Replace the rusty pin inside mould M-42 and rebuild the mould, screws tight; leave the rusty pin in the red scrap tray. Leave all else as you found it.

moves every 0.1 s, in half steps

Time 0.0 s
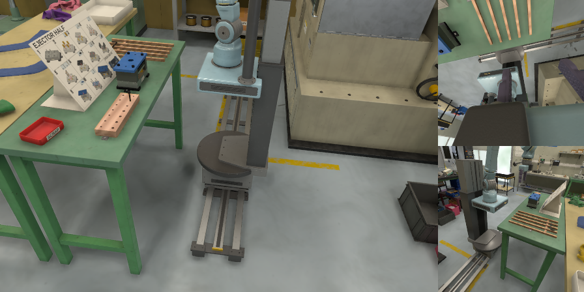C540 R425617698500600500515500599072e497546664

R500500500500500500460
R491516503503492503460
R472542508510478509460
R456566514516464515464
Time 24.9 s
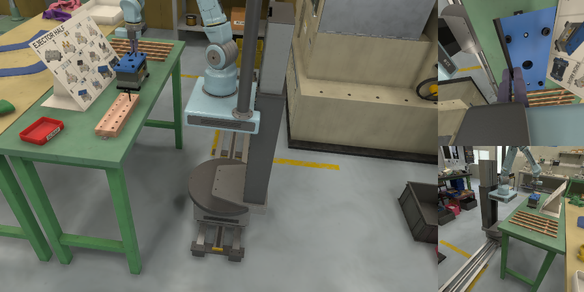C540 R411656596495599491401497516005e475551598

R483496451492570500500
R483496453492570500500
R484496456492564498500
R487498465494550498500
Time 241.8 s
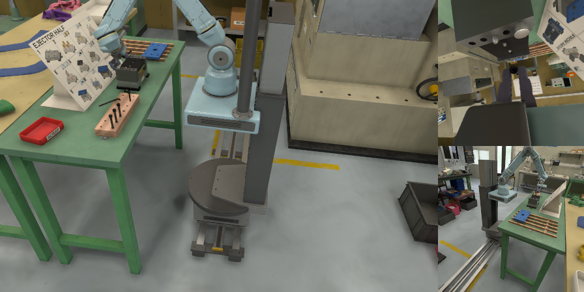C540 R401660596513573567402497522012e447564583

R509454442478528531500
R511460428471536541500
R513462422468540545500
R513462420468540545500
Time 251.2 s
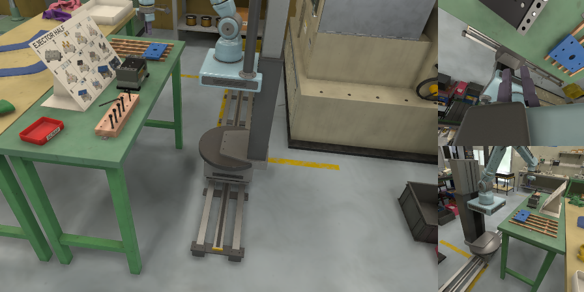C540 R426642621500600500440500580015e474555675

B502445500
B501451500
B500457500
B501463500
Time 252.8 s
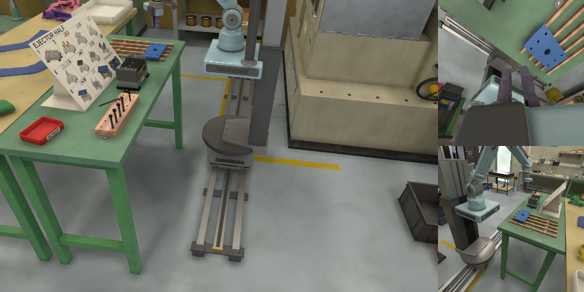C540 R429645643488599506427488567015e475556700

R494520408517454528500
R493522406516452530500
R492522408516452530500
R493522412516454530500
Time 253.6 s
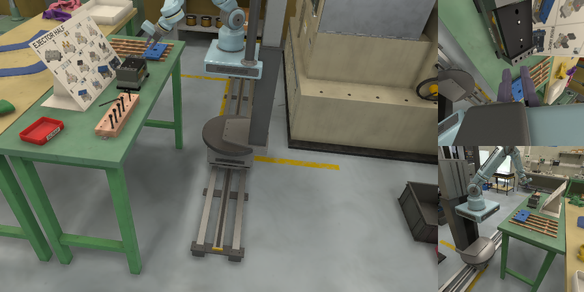C540 R426657607441580509420441512015e470568667

R488552450505500539500
R492542464503500532500
R494522484503500520500
hold
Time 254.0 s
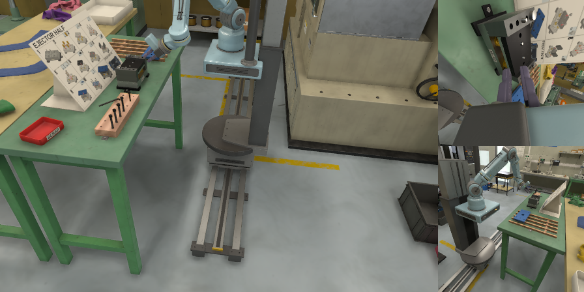C540 R424666599424564511436423509015e471576652

R499500502
hold
R500504500499500502500
R495516503500500513500
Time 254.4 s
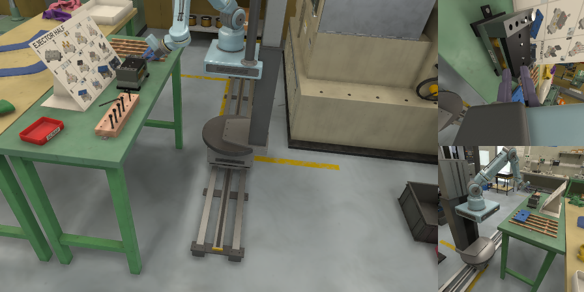C540 R424666599424564511437423509015e472577652

R493530504503500526500
R493536502505500533500
R493534504505500533500
R491532503505500533500
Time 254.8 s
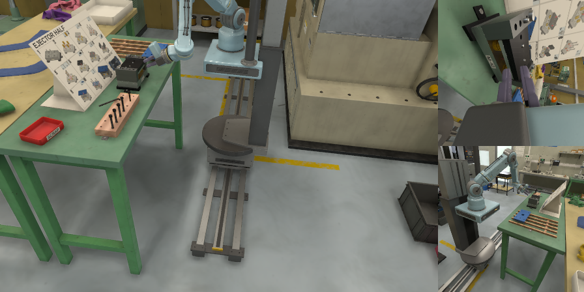C540 R422673600412545512455411506015e474584642

R491530503503500530500
R491522502503500524500
R489514503503500518500
R487510502502500515500
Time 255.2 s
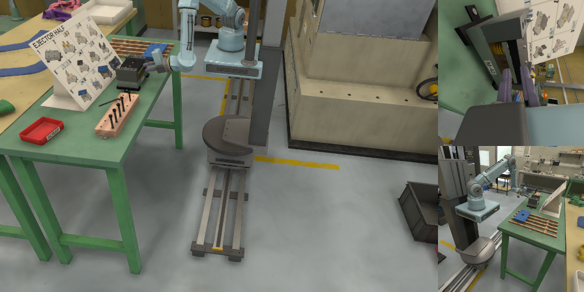C540 R420678601405529513471404504015e476592633

R487510502502500515500
R491506502
hold
hold
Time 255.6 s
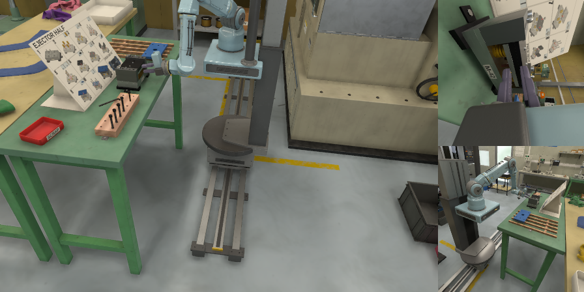C540 R418680601403521513479402503015e477596630

hold
R494502500501500504500
R489504501500500506500
R487504500501500504500
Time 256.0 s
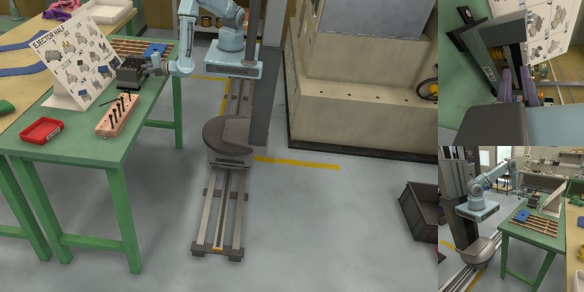C540 R416680601403518513482402503015e477597629

R489500503501500502500
R491500503
R491500502
R491500502
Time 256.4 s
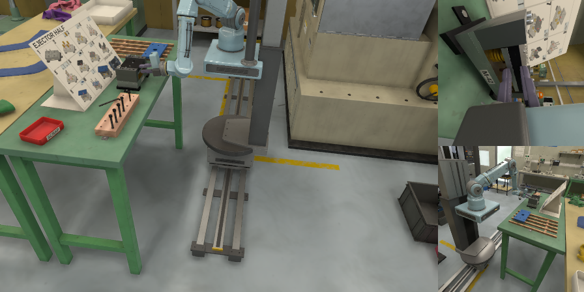C540 R415680602403518514483402503015e476598629

R489500501
R487500502
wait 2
R487498502
R487496502
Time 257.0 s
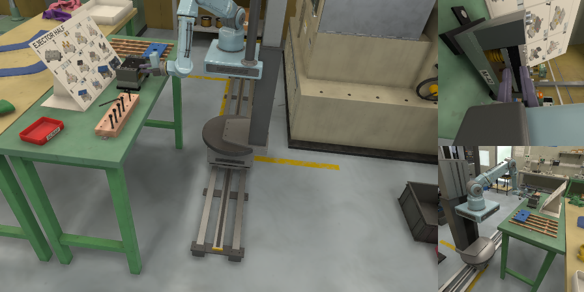C540 R415680602402517513483402503014e476598629

R487494502
R487492502
R485490502
hold
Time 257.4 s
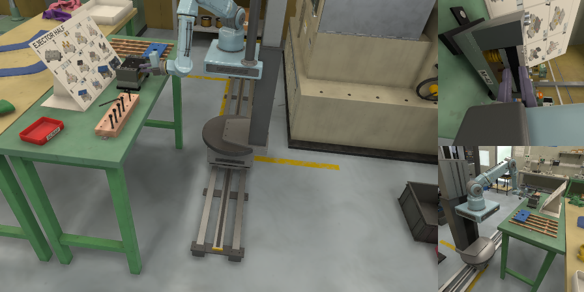C540 R414679601403518513482402502013e476597630

R487492502
hold
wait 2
R491498503
R495502503499502504500
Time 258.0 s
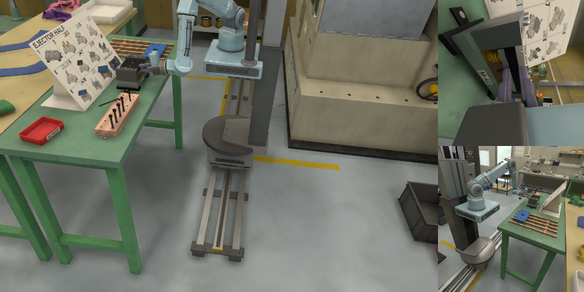C540 R414679602403518513482402502013e476596630

R499506502
R502508501501500502500
R502508501
hold
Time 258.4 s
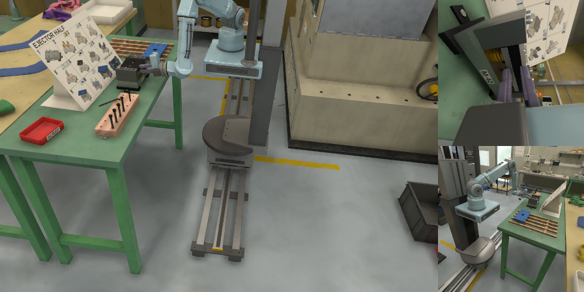C540 R415680602402516514484401502015e476598629

R496502501
R489500501
R485500502e485502508
R480500503
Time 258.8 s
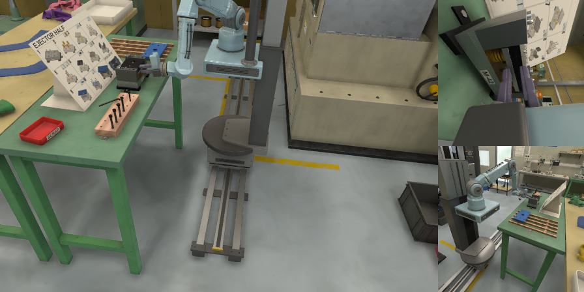C540 R415680602402516514484401502015e476599629

R474500505
R470500503
R469500505
hold
hold
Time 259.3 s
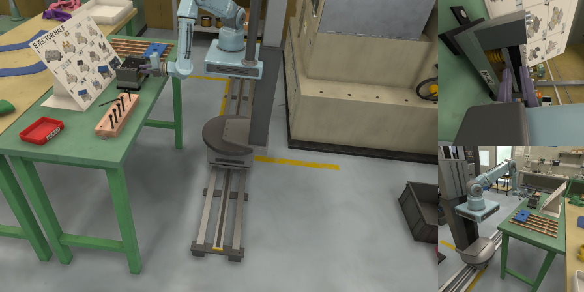C540 R415680602402515514485401502014e475599629

R469496505
R469494505
R467492505
R467488505
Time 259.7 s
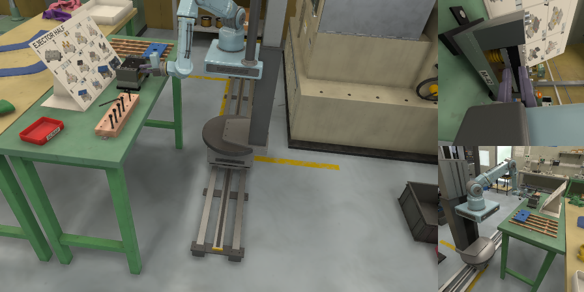C540 R414680602402515514485401502012e475598629

R467486505
R467488505
hold
hold
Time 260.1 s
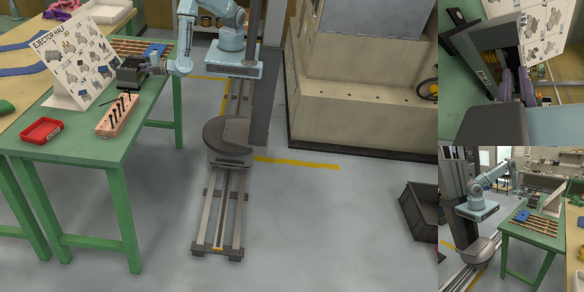C540 R414678602402516513484401502012e476597630

hold
R469492507
R469490507499502498506
R471490508
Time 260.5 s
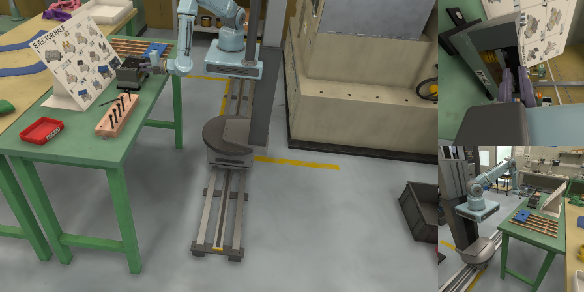C540 R414678602402517513483401502014e476596630

R471488508499502498500
hold
R471488508499502498500
hold
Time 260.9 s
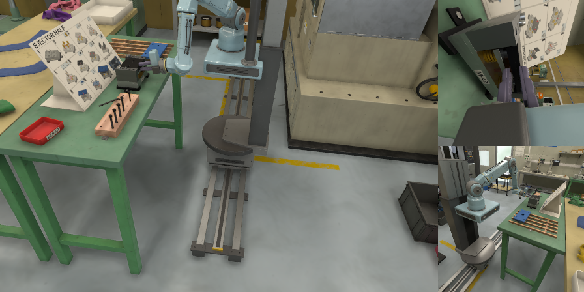C540 R414677602403519513481402502014e475595631

hold
hold
R471488508
R471486508499502504500
R469486507500502508500
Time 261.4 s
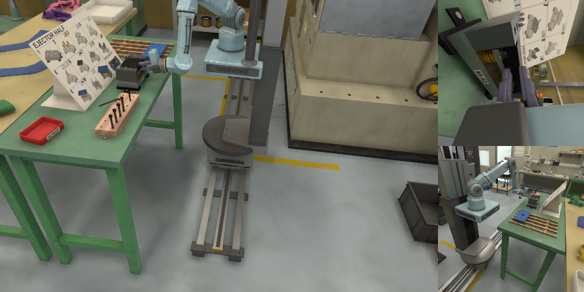C540 R414676602403519513481402502014e475594632

R469486505501502511500
R469486505500502513500
R471486506500500515500
hold
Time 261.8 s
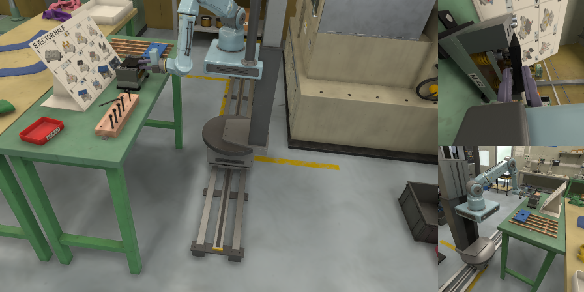C540 R413674602401510513490400502019e477596629

R477500506501502502500
R479502506
hold
hold
